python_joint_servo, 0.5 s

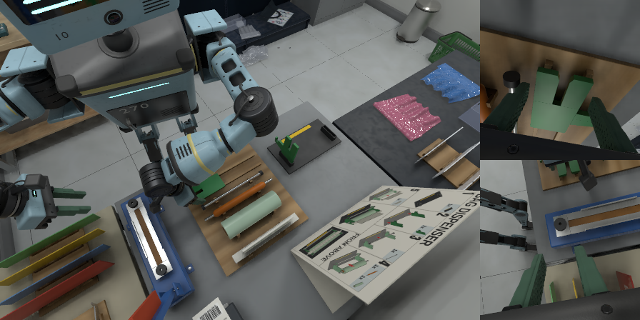R joints 123 62 -80 114 -58 83 -48, 420 -210 214, -10 49 -86, 98 21 0, 36. L joints 123 8 -109 98 -80 93 10, 415 56 38, -9 37 -92, -98 -22 0, 72. Torso joints 417. Base. Camera 736 94 758, -46 18 -87, 35 94 0
right.servo_j([2.145, 1.087, -1.400, 1.991, -1.007, 1.448, -0.832])
right.gripper.move(0.036)
left.servo_j([2.151, 0.138, -1.900, 1.709, -1.404, 1.632, 0.171])
left.gripper.move(0.072)
torso.move(0.417)
base.move(0.000, 0.000, 0.000)

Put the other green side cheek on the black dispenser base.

left.servo_j([2.125, 0.135, -1.915, 1.701, -1.428, 1.612, 0.170])
